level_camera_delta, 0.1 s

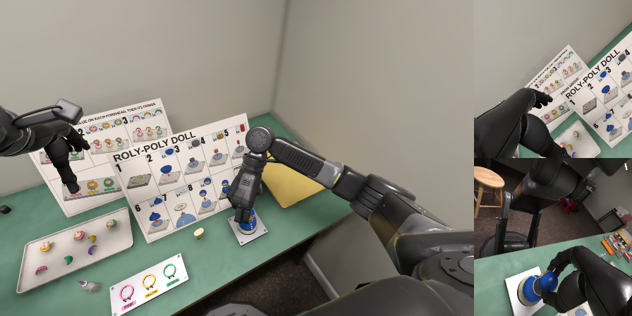R 31 566 305, -1 100 0, -42 0 -91, 31, tips 16 24 124, 24 70 125, 6 69 125, -10 43 56, -22 42 51. L -327 332 285, 0 100 0, 32 0 -95, 96, tips 15 12 123, 21 -106 124, 4 -106 125, -13 -107 122, -28 -104 102. Base. Camera 674, 0 74 68, 100 0 0

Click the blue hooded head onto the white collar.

R501499499500500500485t503524493i498487497m500491497r500500500l500500500 L500500500 B500500500
